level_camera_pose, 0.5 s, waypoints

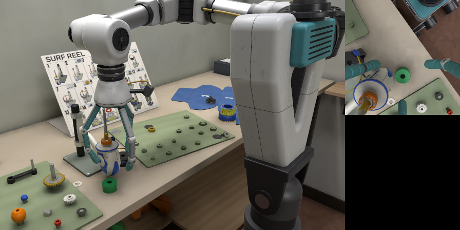R -133 393 654, 0 100 0, -36 0 -93, 86, tips 0 -50 199, 43 25 200, -43 24 200. Camera 486, 0 39 92, 100 -1 0
R467598413500600500464500407086t500500500i500500500m500500500

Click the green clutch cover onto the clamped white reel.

R466610413500600500464500407087m499500500
